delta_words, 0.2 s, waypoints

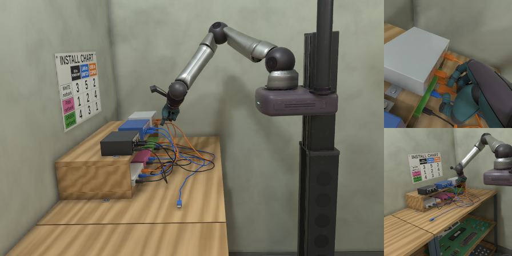R -156 348 1610, -39 92 9, 4 -8 100, 4, tips 19 33 106, 19 59 108, 7 45 63, -10 43 55, -22 42 51. Base. Camera 496, -1 22 97, 100 5 0

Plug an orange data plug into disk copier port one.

R left 8 ccw 1 close 4t500507497i501492495m500500500r500500500l500500500 B500500500
